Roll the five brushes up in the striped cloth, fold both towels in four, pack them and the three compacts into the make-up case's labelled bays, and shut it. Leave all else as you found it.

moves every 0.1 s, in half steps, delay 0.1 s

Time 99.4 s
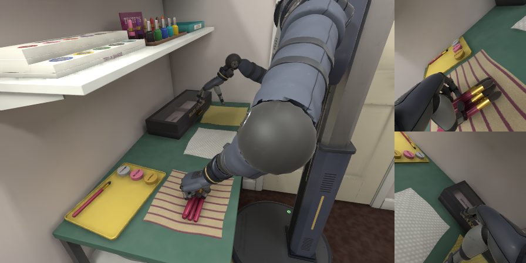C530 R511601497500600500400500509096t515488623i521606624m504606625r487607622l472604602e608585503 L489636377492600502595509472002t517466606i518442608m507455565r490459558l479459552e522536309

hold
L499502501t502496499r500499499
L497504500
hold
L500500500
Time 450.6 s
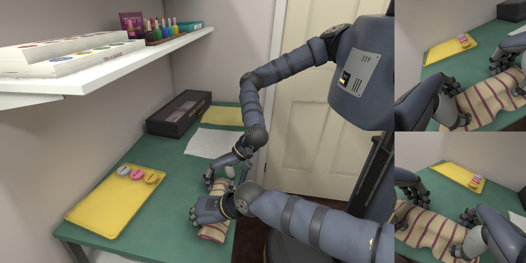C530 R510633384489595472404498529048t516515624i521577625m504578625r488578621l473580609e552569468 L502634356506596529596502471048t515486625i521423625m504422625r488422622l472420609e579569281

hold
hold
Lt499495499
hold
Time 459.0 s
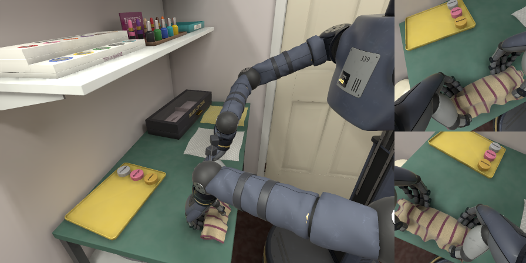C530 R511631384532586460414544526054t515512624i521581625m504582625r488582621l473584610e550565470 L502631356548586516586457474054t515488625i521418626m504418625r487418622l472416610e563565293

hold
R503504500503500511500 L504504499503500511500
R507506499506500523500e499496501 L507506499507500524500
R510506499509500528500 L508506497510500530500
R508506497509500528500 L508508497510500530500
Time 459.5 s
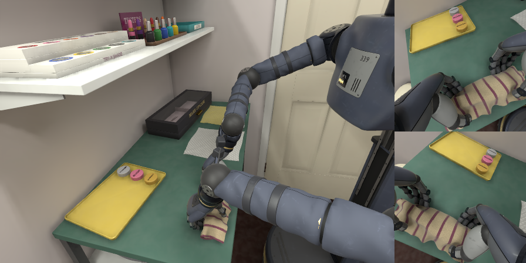C530 R511632384523590462410534527054t515512624i521581625m504582625r488582621l473584610e550565471 L503632356538590519591467473054t515488625i521418626m504418625r487418622l472416610e566565290

R508508497509500525500 L508508497510500530500
R507506499507500524500 L508508497509500528500
R504504499504500516500 L506504500506500517500
hold
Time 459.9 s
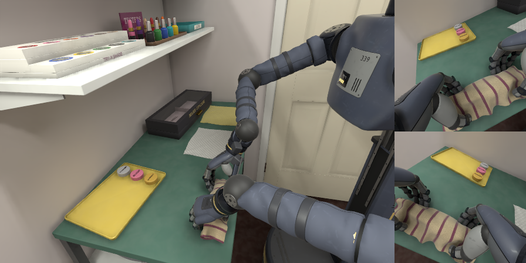C530 R512633384505595468405514529054t515512624i521581625m504582625r488582621l473584610e551566470 L504633356518595525595489471055t515488625i521418626m504418625r487418622l472416610e575567283

hold
R499500501500500500500 L500502500
hold
Rt500506500i500495500m500495500r500495500l500497500 L500500500t500495500i500505500m500505500r500505500l501504500
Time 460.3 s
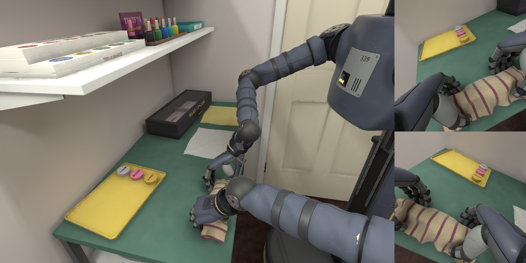C530 R512633384504595468405514529054t515512624i521581625m504582625r488582621l473584610e551566469 L504633356518595525595489471055t515488625i521418626m504418625r487418622l472416610e575567283

R497500500 L497500500
R493500501i500495500m500495500r500495500l500497500 L494500503499500499500i500505500m500505500
R493500501499500499500t500504500i500495500m500495500r500495500l500497500 L493500501t500496500i500505500m500505500r500506500l500503500
R494500503499500496500t500504500i500495500m500495500r500495500l500497500 L493500501500500497500t500496500i500505500m500505500l500503500
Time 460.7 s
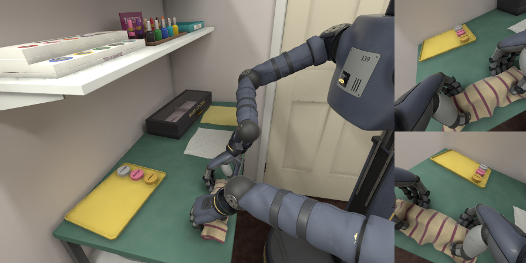C530 R511633384505595468405514529044t515518624i521576625m504577625r488577621l473580610e551566469 L503633356519595525595489471046t515483625i521423626m504423625r488423622l473420610e575567283

R494500503499500496500i500495500m500495500r500495500l500497500 L494500503499500496500t500496500i500506500m500505500r500506500l500503500
R492500503499500496500t500504500i500495500m500495500r500495500l500497500 L493502504t500500499i500506500m500506500r500506500l500503500
R492500503499500496500t500504500i500495500m500495500r500495500l500497500 L493502504500500497500i500506500m500501500r500506500l500504500
R493500501499500496500t500505500i500495500m500495500r500495500l500497500 L493500501500500497500i500506500r500506500
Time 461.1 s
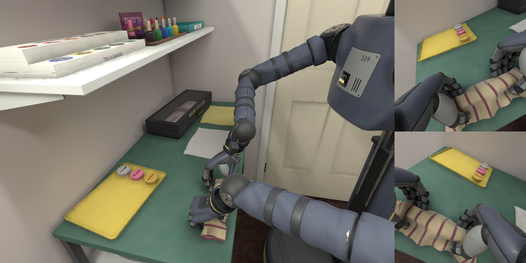C530 R510633385508594467406518529035t515520625i521571626m504571626r488571622l473577610e551566470 L502633357521595524595486471039t515483625i521429626m504429626r488430622l473424610e573567285

R493500501t500505500i500494500m500494500r500495500l500497500 L493500501t500499500i500506500r500506500l500504500
R494498503500500500500t500506500i500494500m500494500r500495500l500496500 L493500501499500499500i500507499r500506500l500504500
R494498503i500494500m500494500r500495500 L494500503i500507499r500506500l500504500
R494498503501500501500t500506500i500494500m500499500r500495500l500496500 L494500503i500507499r500506500l500505500
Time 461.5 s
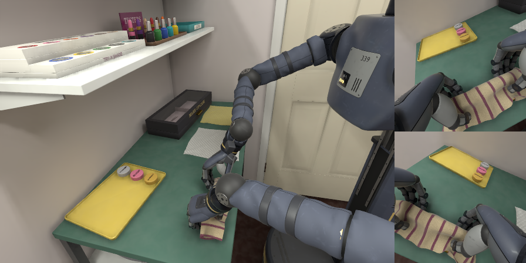C530 R508633385509594467406519528025t515524625i521564626m504565626r488566622l473572610e551566470 L500633357522594524595485471038t515484624i521436626m504427626r488438622l473429610e572567286

R494500503t499507499i500494499r500494500l500495500 L494500503i500503500r500506500l500505500
R494500500500500503500t499507499i500493499m500501499r500494500 L493500501t500491499i499502499m500503499r500498499l500505500
R494500500500500503500t499503499i500493499r500500499l500495500 L494500500t500489499i499502499m500504499l500504500
R494500503i500495500l500495500 L493500501r500496500
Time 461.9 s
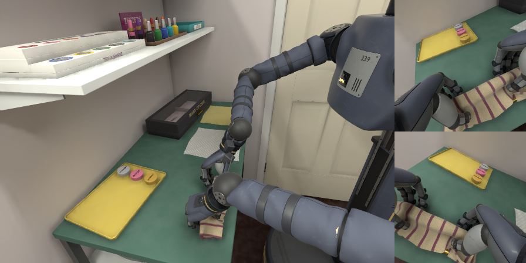C530 R507632385507594467406517528019t515527625i521558625m504565625r487561623l473567610e551565470 L499633357522594524595485471033t516482624i521439625m504429625r487441622l472435610e571568287

R494500503503500503500i500495500l500494500 L493500501499500499500t500492499i500503500m500503500r500500501l500502500
R493500501501500504500i500494500l500494500 L493500501t500492499i500504500m500503500r500502500l500502500
R497500500501500507500i500493499l500494500 L496500501500500500500t500492499i500505499m500503500r500503500l500503500
R499498501503500511500i499491498l500494500e497496497 L499500501501500504500t500491498i500506498m500504499r500503500l500503500
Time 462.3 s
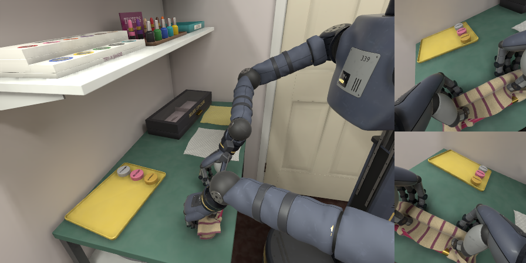C530 R505632386504595468405514528019t515526625i522555627m504565625r487563621l472559610e551565470 L498633358523594523594484471021t516473624i521442625m504433625r487440622l472438610e569568288

R503500500506500517500t501508499i499493498m500499500l500495500 L500500500503500508500t500490498i500507498m500504499r500503500l500503500
R504500499506500517500t501515496i498490496m500497499 L500500500504500510500t500489497m500504499l500503500
Rt502522494i498487495m500495499r500499500 Lt500488497i500507498
R501502499500500503500l500499500 Lt500487497i499509498m500503500r500502500
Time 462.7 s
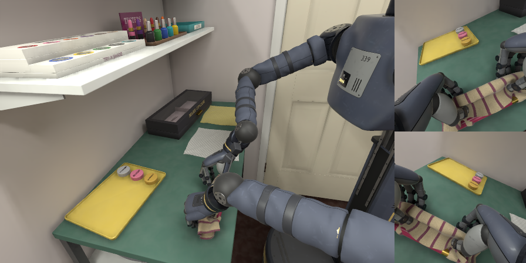C530 R506632386495596471404504529016t516528624i521555627m504562624r487563621l472555610e550565469 L497632358518595525595490471015t516471623i521444625m504438624r487443622l472442610e571568287

Rm500497499 Lt501487497i499509497l500501500
Rt501517495r500499500l500499500 Lt500489497i499509497m500503500r500502500l500502500
Ri500484494 Lt500488497i500510497r500503500l500503500
Rm500499500r500499500 Li500510497m500503499
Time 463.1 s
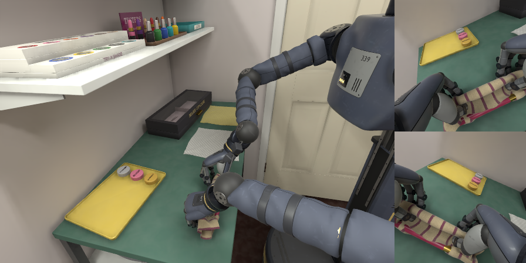C530 R506632386494595471404503529012t516531624i520556627m504560624r487562621l472554610e550565469 L497632358518595525595490471007t517465622i520445625m504440624r487445622l472443610e571568286

Rt501517495i499484494m500499500r500499500l500499500 Ll500502500
Lt500490497i499511496m500503499r500502500l500502500
Rm500499500r500499500 Lm500503500
Lt500490497r500502500l501502500
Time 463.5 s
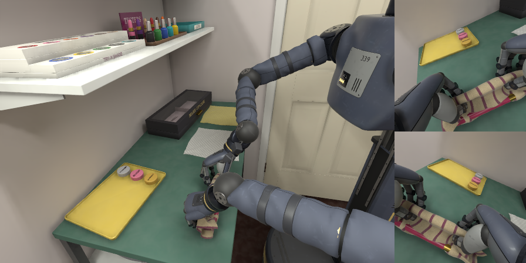C530 R506632386495595471404503529007t517535623i521555627m504559624r487560621l472553610e550565469 L497632358518595525595490471004t517463622i521447625m504442623r487448622l472446610e571568287

Ri499484494r500499500l500499500 Li499510497m500503500
Rm500498500r500499500 Lt500490497i499510497r500502500
Lt500489497i500511497l500501500
Rt500514495r500499500 Li500512496m500503500r500502500l500502500
